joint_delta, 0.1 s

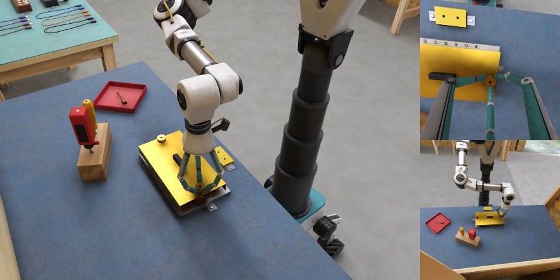R joints 59 14 -85 94 60 -89 19, 515 65 70, 0 1 -100, 50 87 1, 21, tips 0 -16 199, 14 8 199, -15 11 199. Torso joints 532. Base. Camera 885 591 808, -45 -59 -67, -79 61 0

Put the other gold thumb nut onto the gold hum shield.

R451488558497446454875485t500509497i483497495m512487495 B500500500
